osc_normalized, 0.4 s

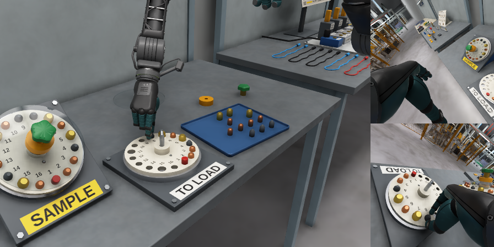R 511 -233 56, 1 0 -100, 82 57 0, 9, tips 15 29 124, 16 61 126, 7 45 62, -10 43 56. L 499 94 436, 0 0 -100, -100 0 0, 96, tips 15 12 123, 21 -106 124, 4 -106 125, -13 -107 122. Base. Camera 1038 378 507, -65 -60 -47, -68 73 1

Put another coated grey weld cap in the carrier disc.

[-0.007, 0.003, 0.019, 0.000, 0.000, 0.000, 0.71, -0.001, 0.005, 0.000, -0.003, 0.018, -0.002, 0.000, -0.012, 0.057, 0.000, -0.014, 0.049, 0.000, 0.000, 0.000, 0.000, 0.000, 0.000, -1.00, 0.000, 0.000, 0.000, 0.000, 0.000, 0.000, 0.000, 0.000, 0.000, 0.000, 0.000, 0.000, 0.000, 0.000, 0.000]
